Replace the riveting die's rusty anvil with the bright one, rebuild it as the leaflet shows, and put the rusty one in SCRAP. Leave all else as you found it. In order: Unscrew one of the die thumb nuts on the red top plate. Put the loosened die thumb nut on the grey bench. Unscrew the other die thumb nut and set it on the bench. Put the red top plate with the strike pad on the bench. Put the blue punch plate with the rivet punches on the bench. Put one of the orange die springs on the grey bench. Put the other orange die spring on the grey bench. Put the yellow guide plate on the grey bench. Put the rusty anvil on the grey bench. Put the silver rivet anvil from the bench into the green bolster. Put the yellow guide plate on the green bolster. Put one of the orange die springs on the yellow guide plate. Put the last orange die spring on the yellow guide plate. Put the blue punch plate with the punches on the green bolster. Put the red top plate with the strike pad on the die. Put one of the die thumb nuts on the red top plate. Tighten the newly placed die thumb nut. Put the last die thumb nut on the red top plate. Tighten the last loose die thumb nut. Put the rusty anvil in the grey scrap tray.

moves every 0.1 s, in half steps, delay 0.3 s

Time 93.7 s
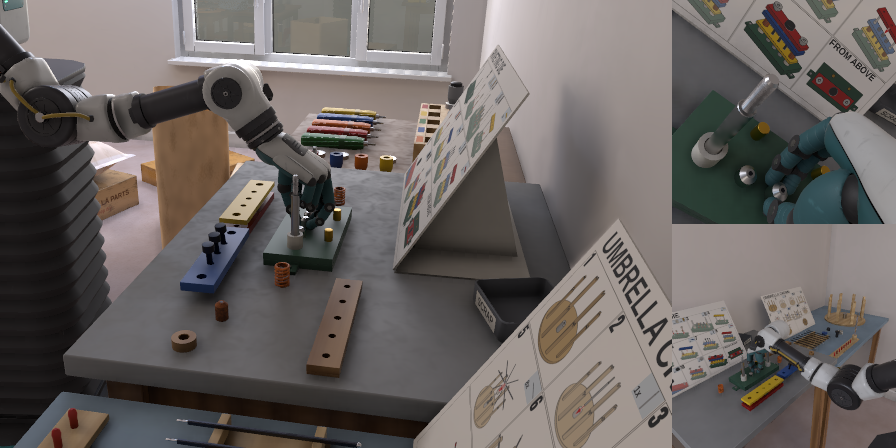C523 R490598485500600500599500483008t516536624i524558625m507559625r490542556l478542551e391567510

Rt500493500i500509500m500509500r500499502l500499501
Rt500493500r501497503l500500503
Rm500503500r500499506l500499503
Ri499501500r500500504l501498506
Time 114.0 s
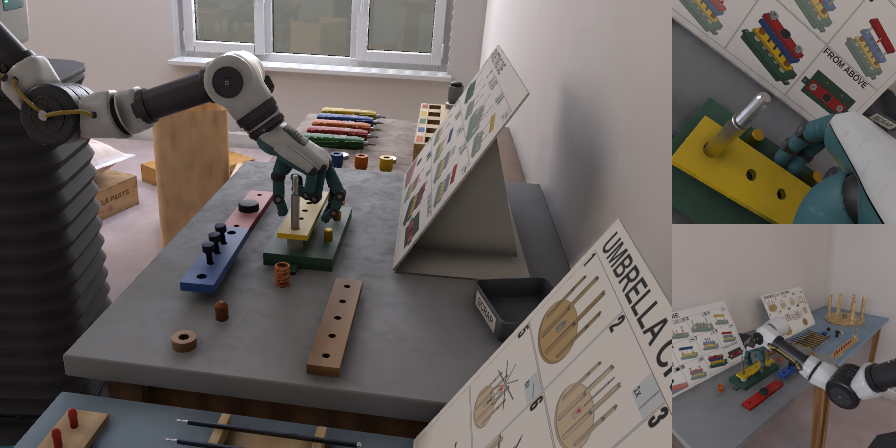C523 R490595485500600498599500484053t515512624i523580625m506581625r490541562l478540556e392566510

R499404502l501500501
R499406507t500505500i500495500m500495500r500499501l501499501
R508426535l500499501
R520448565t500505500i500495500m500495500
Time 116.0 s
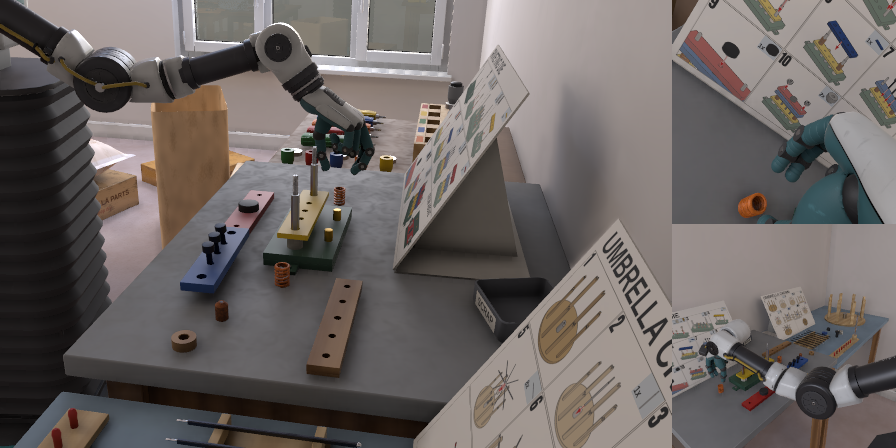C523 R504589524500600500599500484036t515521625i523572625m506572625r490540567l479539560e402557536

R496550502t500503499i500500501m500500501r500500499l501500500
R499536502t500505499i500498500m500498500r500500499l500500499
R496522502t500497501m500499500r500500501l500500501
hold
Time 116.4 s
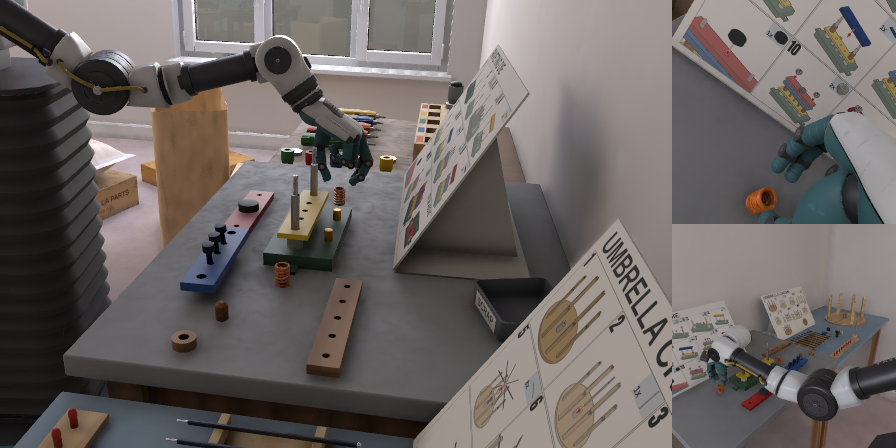C523 R504595523500600500599500484030t515526624i523571625m506571625r490540565l479539559e401558536

hold
Rt500506500i500495500m500494500
Rt500511500i500489500m500488500
Rt500506500i500489500
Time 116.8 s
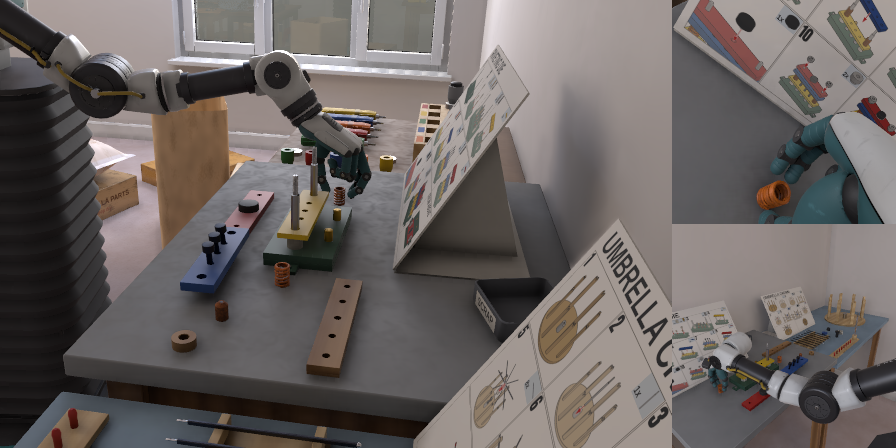C523 R503599523500600500599500484031t515524625i523570625m506571625r490540566l479539560e400560536

Rt500505500i500495500m500495500
R499496502t500503499i500501500m500499499
Rt501509497i500500499m500498498r500500498l500500499
Rt501512496i499497498m500496497r500500497l501500497
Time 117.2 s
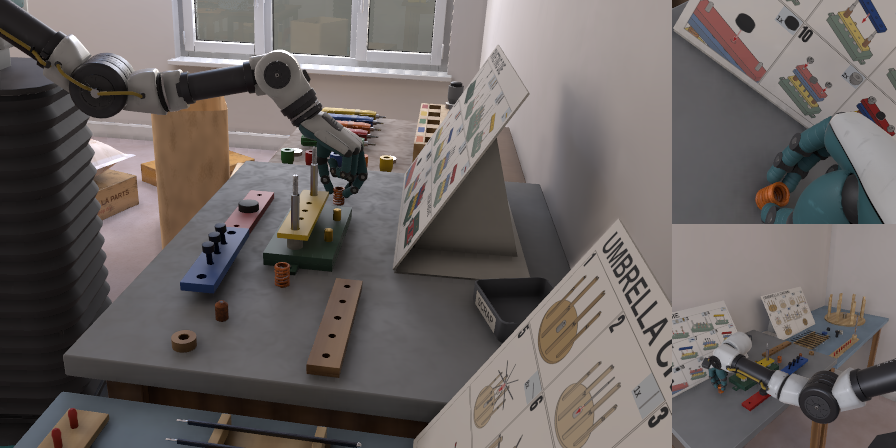C523 R503599523500600500599500484015t515531625i524560626m506561626r490540566l479539560e400560536

Rt500510497i499495499m500495498r500500497
Rt500508498i499495499m499494498r500500497l501501497
Rt500505499i500497499m499495499r500500497
Rm500496499r500500497l500500498
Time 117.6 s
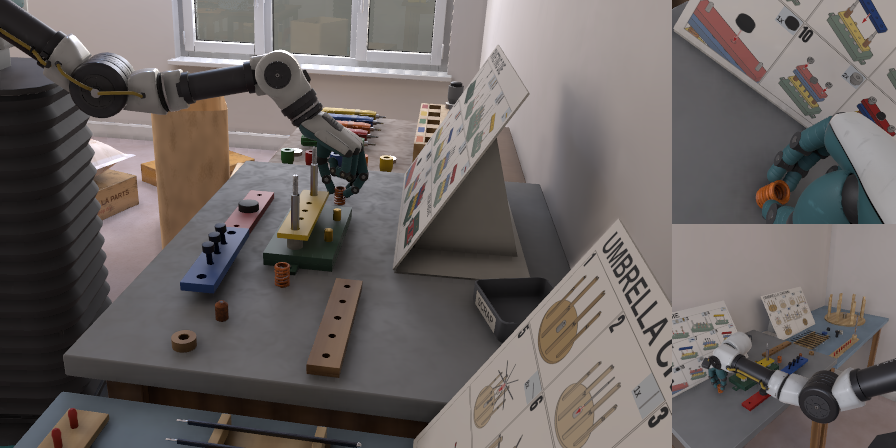C523 R503599523500600500599500484013t516534624i524562625m507562625r490540564l479539558e400560536

Rr500500497l500500498
Rr500501498l500500498
R499490502
R499456502
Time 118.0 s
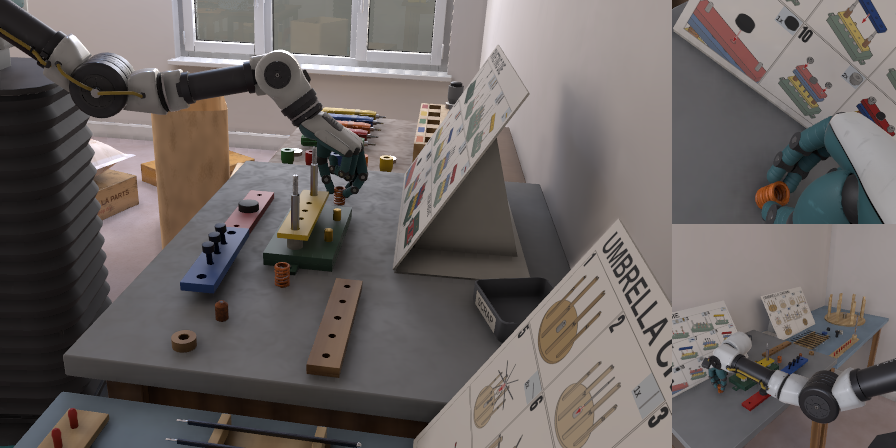C523 R503599523500600500599500484014t515532624i524561625m506561625r490540560l479539555e400560536

R499420502t500507498r499501499l500501499
R497396500
R494390498
R490390490
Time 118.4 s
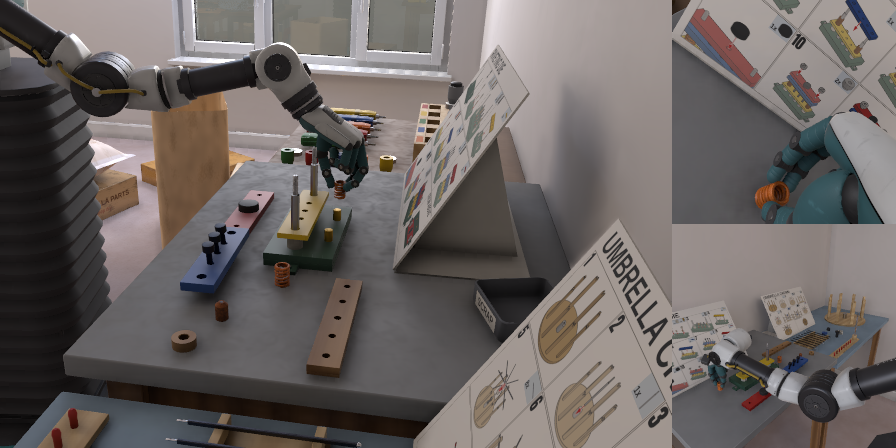C523 R504594523500600500599500484014t515532624i524561625m507562625r490541559l479540553e401559536

R485396478t500508498i499497499m500495498r500501499l500501499
R475412454t500509497
R464436433i499496499r500501498
R457468419t500508498l500500499
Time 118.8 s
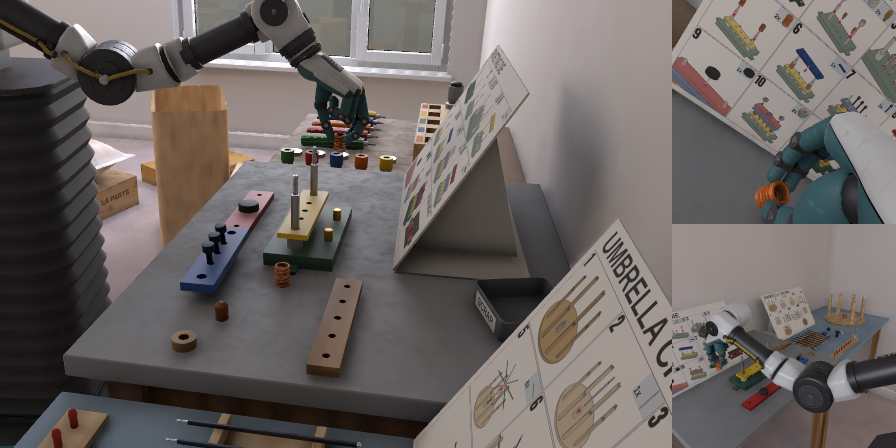C523 R502572522501600500599499484013t515533624i524561625m507562625r490541558l478541552e404554536

R456494421t499507498i499497499
R469514449t499506498m499496498
R487522482r500500501l501500501
R498516503t500507498
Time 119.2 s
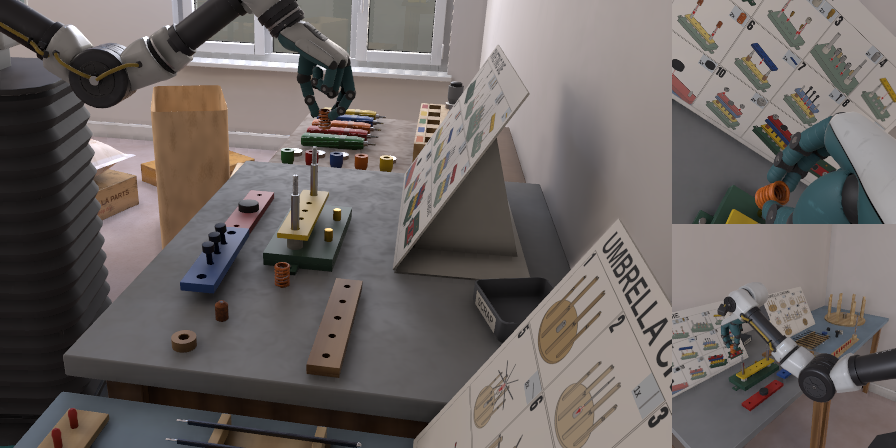C523 R495562507501600500599499484013t515533624i524561625m507562625r490542556l478542551e405553527

R499504504i500499500
R499496502500502500500
hold
hold
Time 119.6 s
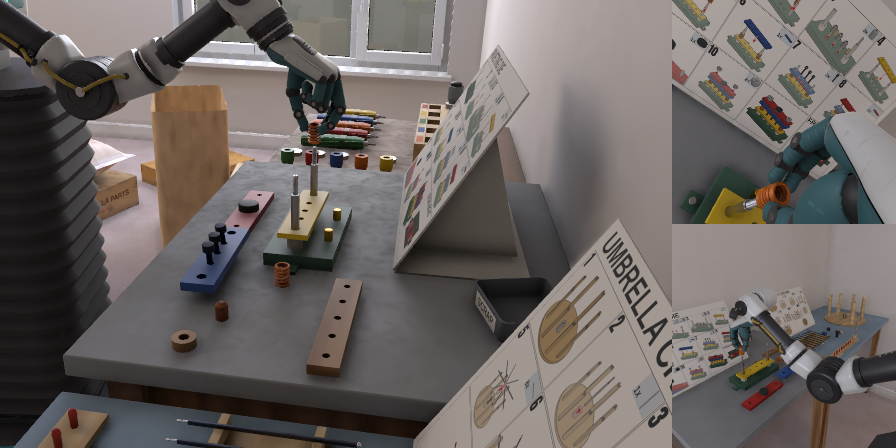C523 R492566503500600500599500484013t515532624i523561625m506561625r490542557l478542552e402557521

R499500502
R498504503
R498516503
R498526503
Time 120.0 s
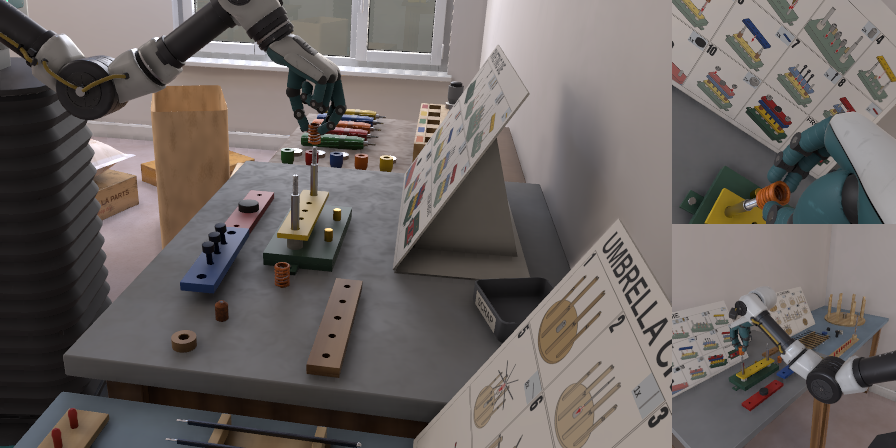C523 R492566502500600500599500484014t515533624i523561625m506562625r490542557l478542552e402557521

R497532500
R497530500
R497524500
R498516503
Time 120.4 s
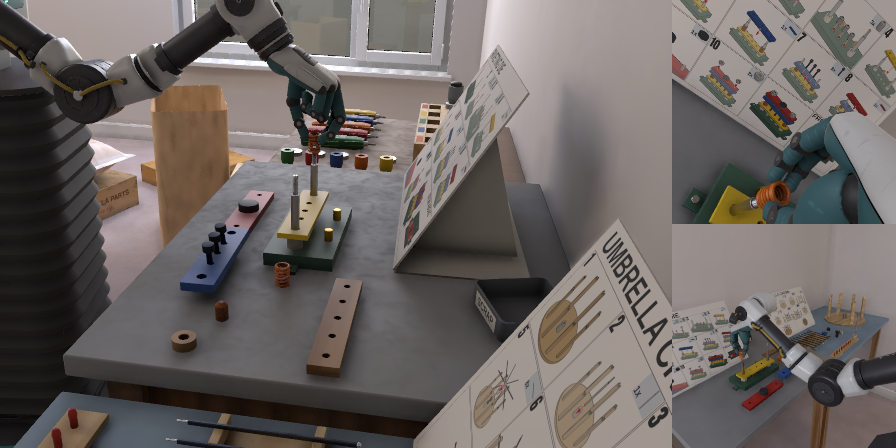C523 R492569503500600500599500484014t515533624i523561625m506562625r490542557l478542552e401559521

R498506503
R498500503
hold
hold
